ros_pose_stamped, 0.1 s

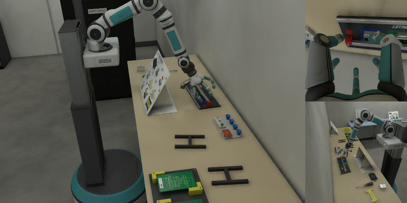R 683 -135 87, 53 -11 -84, 67 66 33, 104, tips 0 -60 147, 57 -19 147, 35 48 147, -35 48 147, -57 -19 147. Base. Camera 228 -1739 977, 7 87 -50, 99 -10 -5
pose: {position: {x: 0.6832, y: -0.1349, z: 0.0867}, orientation: {x: 0.405, y: 0.870, z: 0.063, w: 0.272}}
gripper: {position: 0.1036}
thumb: {thumb_x: 0.0000, thumb_y: -0.0602, thumb_z: 0.1468}
index: {index_x: 0.0568, index_y: -0.0186, index_z: 0.1468}
middle: {middle_x: 0.0347, middle_y: 0.0482, middle_z: 0.1468}
ring: {ring_x: -0.0353, ring_y: 0.0482, ring_z: 0.1466}
little: {little_x: -0.0565, little_y: -0.0185, little_z: 0.1469}
base: {forward: 0.0000, left: 0.0000, turn_left: 0.000}

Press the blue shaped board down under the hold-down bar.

pose: {position: {x: 0.6851, y: -0.1422, z: 0.0694}, orientation: {x: 0.408, y: 0.871, z: 0.058, w: 0.269}}
gripper: {position: 0.1039}
thumb: {thumb_x: 0.0000, thumb_y: -0.0604, thumb_z: 0.1468}
index: {index_x: 0.0574, index_y: -0.0187, index_z: 0.1468}
middle: {middle_x: 0.0343, middle_y: 0.0481, middle_z: 0.1467}
ring: {ring_x: -0.0352, ring_y: 0.0478, ring_z: 0.1465}
little: {little_x: -0.0560, little_y: -0.0184, little_z: 0.1469}
base: {forward: 0.0000, left: 0.0001, turn_left: 0.000}
